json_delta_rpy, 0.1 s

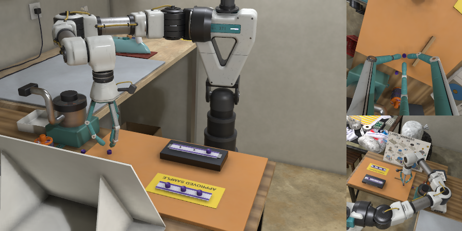R 519 -298 54, 0 0 -100, 99 -16 0, 21, tips 0 -17 199, 14 9 199, -15 9 199. Camera 1480 133 628, -88 -21 -42, -23 97 0

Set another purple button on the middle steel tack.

{"arm": {"position": {"x": -0.1, "y": -0.2, "z": -4.7}}}
